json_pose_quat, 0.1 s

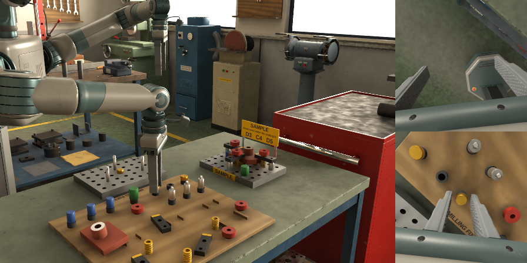R 620 -365 39, 0 0 -100, -8 -100 0, 36. L 556 259 273, 0 0 -100, 0 -100 0, 128. Base. Camera 784 -1407 540, -4 95 -31, 100 5 1
{"right": {"position": [0.620, -0.365, 0.039], "rotation": [0.001, -0.999, 0.039, -0.001], "gripper": 0.036}, "left": {"position": [0.556, 0.259, 0.273], "rotation": [0.000, -1.000, 0.000, 0.001], "gripper": 0.128}, "base": [0.000, 0.000, 0.000]}

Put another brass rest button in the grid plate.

{"right": {"rotation": [0.001, -0.999, 0.039, 0.000], "gripper": 0.012}, "left": {"position": [0.556, 0.260, 0.273]}}
